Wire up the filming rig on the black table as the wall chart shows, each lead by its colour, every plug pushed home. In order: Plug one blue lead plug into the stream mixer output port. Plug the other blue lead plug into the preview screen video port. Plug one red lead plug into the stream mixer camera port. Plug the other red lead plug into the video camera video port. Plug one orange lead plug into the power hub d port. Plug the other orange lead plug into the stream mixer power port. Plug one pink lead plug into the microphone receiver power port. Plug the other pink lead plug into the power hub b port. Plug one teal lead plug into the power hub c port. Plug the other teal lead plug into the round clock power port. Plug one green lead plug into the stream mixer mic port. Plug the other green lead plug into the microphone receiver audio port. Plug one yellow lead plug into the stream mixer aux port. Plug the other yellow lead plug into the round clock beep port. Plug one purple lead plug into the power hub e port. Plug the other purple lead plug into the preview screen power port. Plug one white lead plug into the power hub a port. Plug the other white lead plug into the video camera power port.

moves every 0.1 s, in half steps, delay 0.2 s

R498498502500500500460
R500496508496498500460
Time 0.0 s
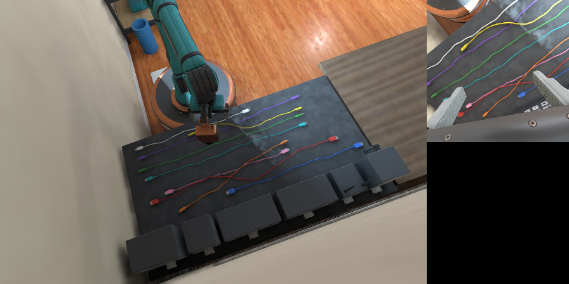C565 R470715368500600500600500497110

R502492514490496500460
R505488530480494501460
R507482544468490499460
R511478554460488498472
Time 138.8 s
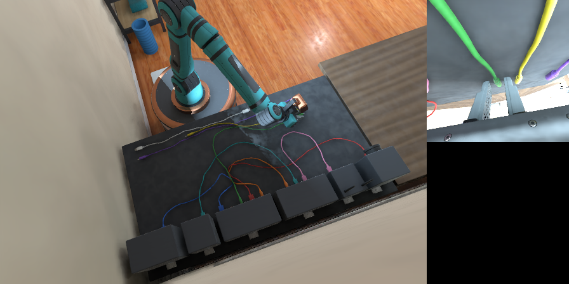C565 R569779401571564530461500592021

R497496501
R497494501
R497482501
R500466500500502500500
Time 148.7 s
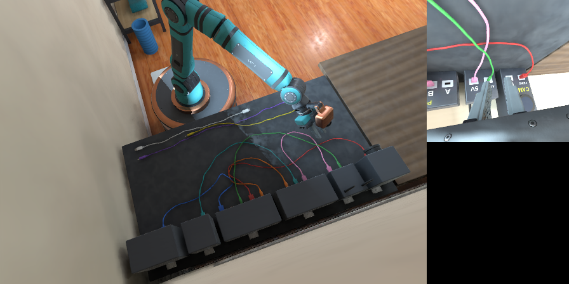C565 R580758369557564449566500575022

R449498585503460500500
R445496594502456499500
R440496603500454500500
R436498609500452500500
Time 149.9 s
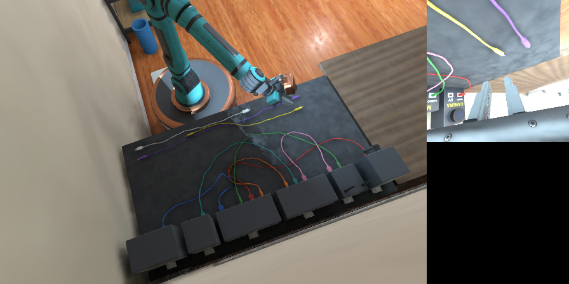C565 R556759410577564494507500600022

hold
R510506501500494500500
R524518501500486500500
R542534498500474500500
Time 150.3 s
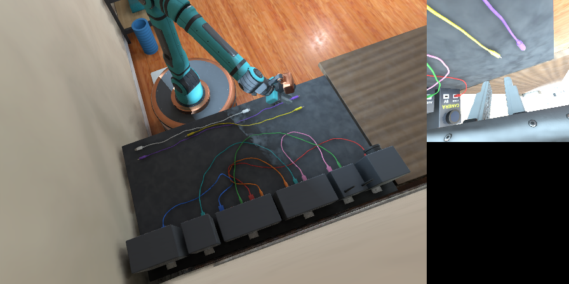C565 R555759410577564496505500600022

R552546497500466500500
R554552497500460500500
R546554499500458500500
R534552502500458500500
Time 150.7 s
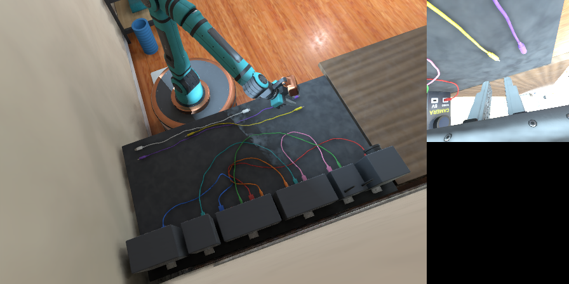C565 R562765410576564507491500600022

R522550504500462500500
R511544505500472500500
R505536504500482500500
R501524503
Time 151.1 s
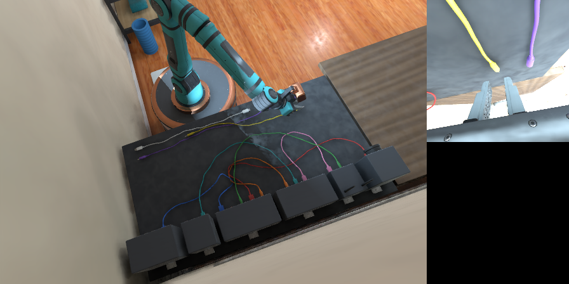C565 R568774410572565524469500595022

R499516502
hold
hold
hold
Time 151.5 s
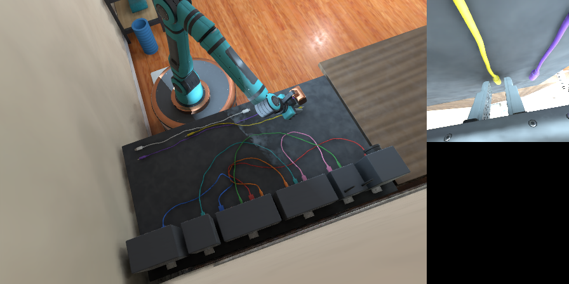C565 R569779410571565528463500593022

R497498501500500500478
hold
hold
hold
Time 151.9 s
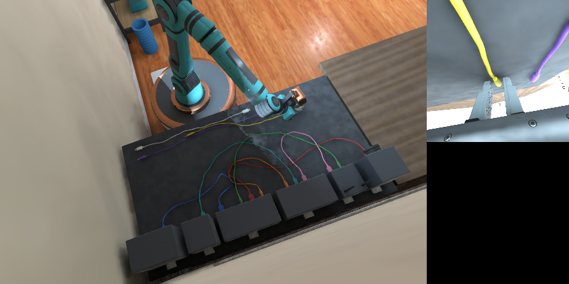C565 R569779410571565528463500593009

R499494502
R499482502
R497466501500502500500
R488440487500508500500
R474424468500514500500
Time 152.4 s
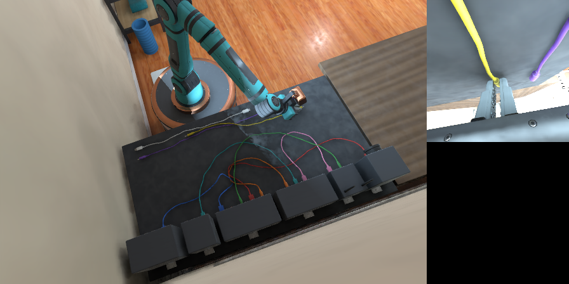C565 R569777410571565528463500593008

R451426438501526498500
R433442414499538497500
R419464398498546499500
R415482391498550499500
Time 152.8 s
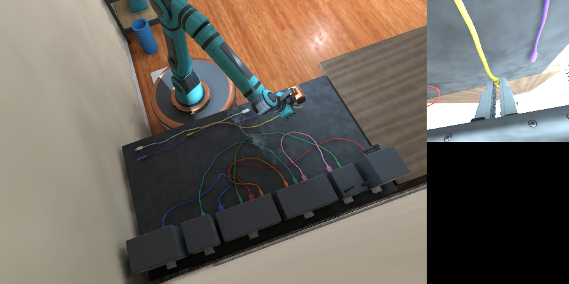C565 R562766401574564520475499597008

R411494390500550502500
R410498391500550502500
R409498392498550502500
R407498394498550500500
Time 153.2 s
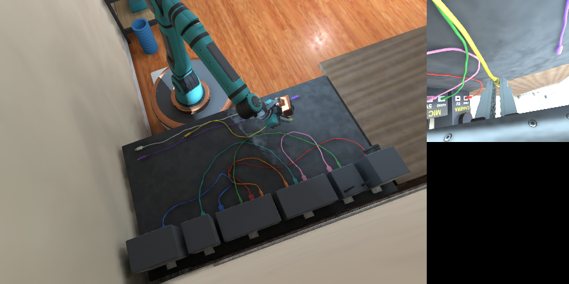C565 R548764383577564499503499600008

R406500394498550500500
R406500394498550500500
R405498395499552502500
R405498396498552501500
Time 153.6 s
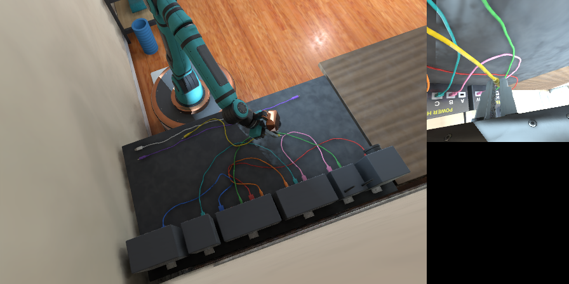C565 R533764365573564478530499595008

R403498396498552501500
R403498396498550501500
R403498394498550501500
R403498394498550501500
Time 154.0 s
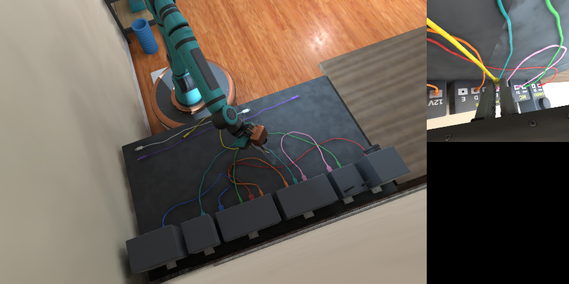C565 R518764348564564458556499583008

R402498396498552501500
R403500394499552501500
R405504388499552501500
R408510382499550502500
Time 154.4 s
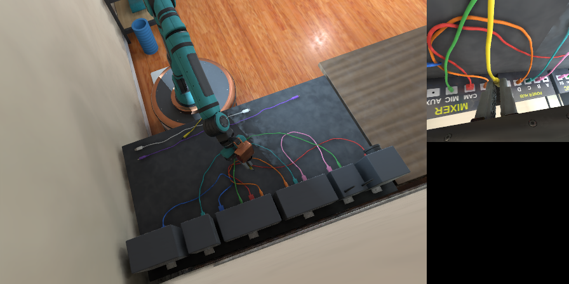C565 R502764330549564441577499564008

R416518381499546502500
R429522383499540502500
R448522407497532501500
R466516431497522501500
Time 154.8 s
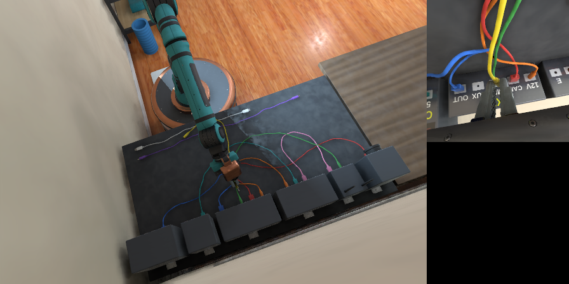C565 R488767311532565431591500542008

R483508463498512499500
R491502484
R496500494500502500500
R498498499
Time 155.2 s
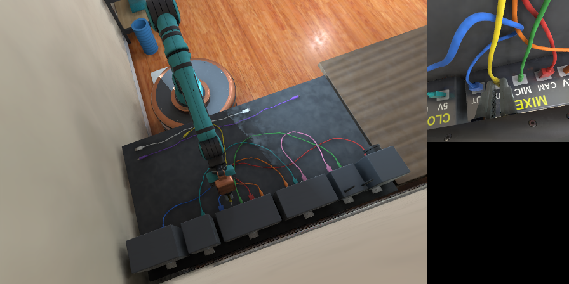C565 R484769302525564428595500533008

hold
hold
hold
R499498502500502500500
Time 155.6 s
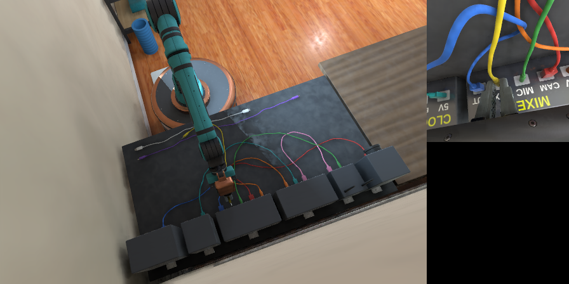C565 R484769301525565428595500532008

R503502499500504500500
R504504495500506500500
R504504493
R503500490
R503498490
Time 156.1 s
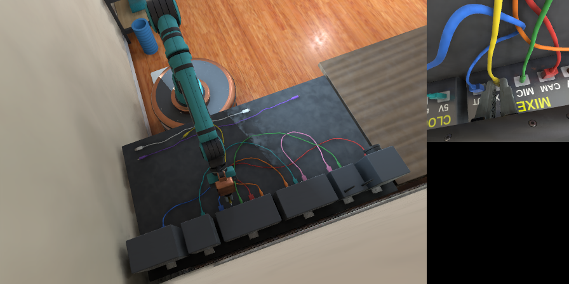C565 R484770301523565427595500530008

R504496489
R504496489
R504496489
R504496489
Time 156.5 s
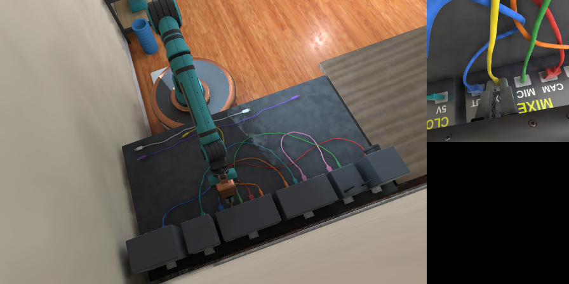C565 R485770299522565427596500530008

R504496487
R504496487
R504496487
R505496485
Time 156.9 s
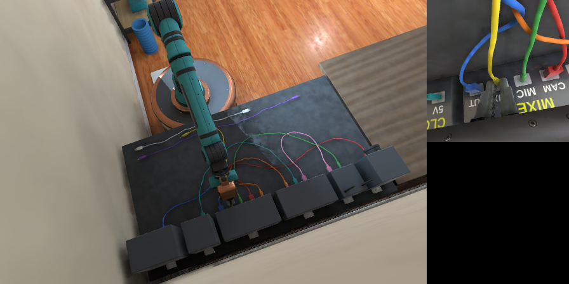C565 R486770297522565427596500530009

R505496483
hold
R501498490496502499500
R499498497
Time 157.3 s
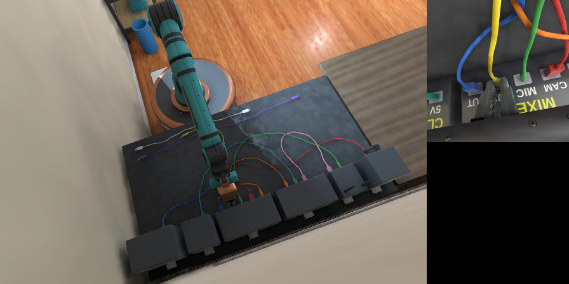C565 R486770296522566428596500530009

R497498501
R497498503
hold
hold
